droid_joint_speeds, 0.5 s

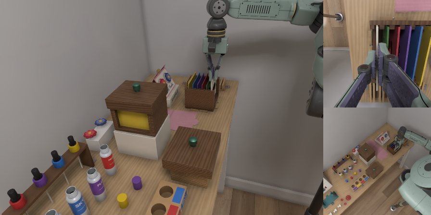R joints 100 105 -75 114 114 -96 108, 548 -252 131, 0 7 -100, 100 -1 0, 2. Torso joints 618. Base. Camera 426 545 497, 35 -77 -53, -93 -36 -9

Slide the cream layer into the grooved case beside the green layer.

[0.00, -0.04, -0.05, 0.03, -0.05, 0.03, 0.01, 0.89, 0.000, 0.000, 0.000, 0.000]
